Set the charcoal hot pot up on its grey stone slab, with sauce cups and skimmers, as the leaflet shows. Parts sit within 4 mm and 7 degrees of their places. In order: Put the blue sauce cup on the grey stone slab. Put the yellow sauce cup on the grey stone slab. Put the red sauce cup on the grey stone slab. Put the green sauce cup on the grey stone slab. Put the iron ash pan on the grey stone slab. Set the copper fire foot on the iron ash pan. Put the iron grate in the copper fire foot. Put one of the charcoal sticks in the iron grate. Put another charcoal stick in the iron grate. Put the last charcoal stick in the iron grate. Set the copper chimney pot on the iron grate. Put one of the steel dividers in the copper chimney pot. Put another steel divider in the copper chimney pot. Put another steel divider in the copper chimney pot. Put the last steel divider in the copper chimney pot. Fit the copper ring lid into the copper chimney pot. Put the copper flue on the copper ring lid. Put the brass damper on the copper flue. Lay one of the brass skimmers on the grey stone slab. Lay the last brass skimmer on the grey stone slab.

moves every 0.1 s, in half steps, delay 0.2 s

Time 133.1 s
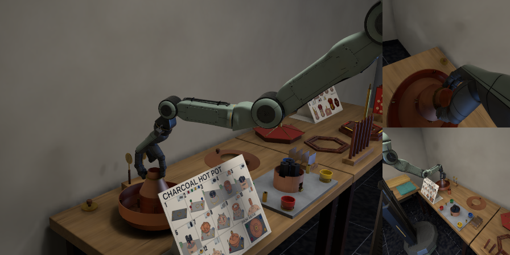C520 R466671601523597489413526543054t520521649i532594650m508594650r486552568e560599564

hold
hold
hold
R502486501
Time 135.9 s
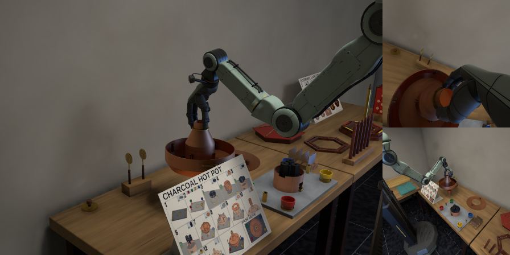C520 R515635635511596475460527587054t520522649i531595650m507595650r486552568e582611574

R589490547498524499500
R589490544498524499500
R590490542498524499500
R591490541498524499500
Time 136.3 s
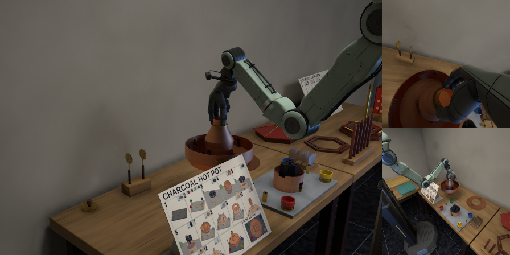C520 R532635644507596473474528593054t520522649i531595650m507595650r486552568e591614576

R594490537500524497500
R595490536500524497500
R594488533498524499500
R595490529498524499500
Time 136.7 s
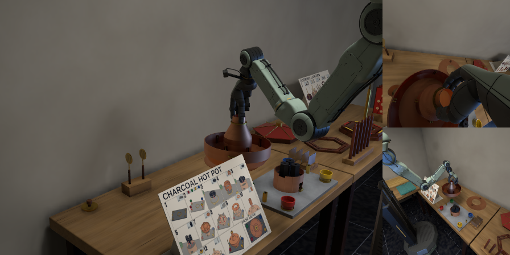C520 R555635654502596472495528596054t520522649i531595650m507595650r486552568e599616578

R596490527498524499500
R596490527500524500500
R597490525500524500500
R597490523498524499500
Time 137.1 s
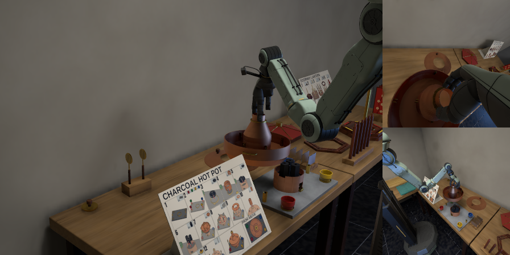C520 R573635659496596472510528595054t520522649i531595650m507595650r486552568e607617580

R596490524498524499500
R593490525500522497500
R585490522500520497500
R575494519500518500500
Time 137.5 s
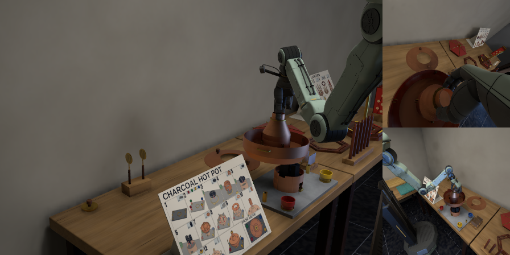C520 R594636664492596472527529592054t520522649i531595650m507595650r486552568e615618581

R561502514500516500500
R543508509498512499500t500524494i497484497m502486496
R521512505498508499500
R506508502500504500500
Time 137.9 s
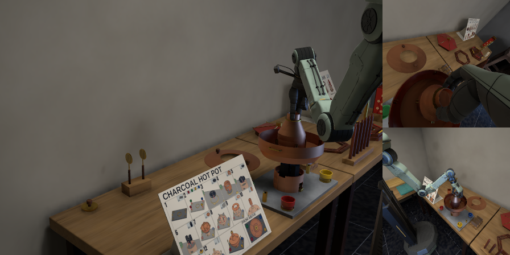C520 R608638668488596473538529588054t520522649i531595650m507595650r486552568e619618582

R501500498
R500492497
hold
hold
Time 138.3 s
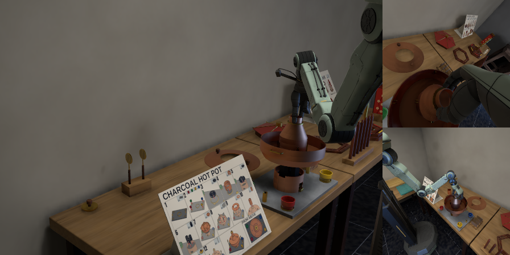C520 R609641668488596473540529587054t519521649i531594650m509595650r486552568e620619581

hold
hold
R500490497t502525495m500486497
hold
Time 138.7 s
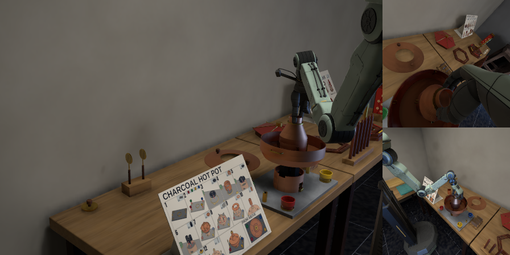C520 R609641668488596473540529587054t519521649i531594650m509594650r486552568e620619581

hold
hold
R501492498499502502500
R501496498499504502500
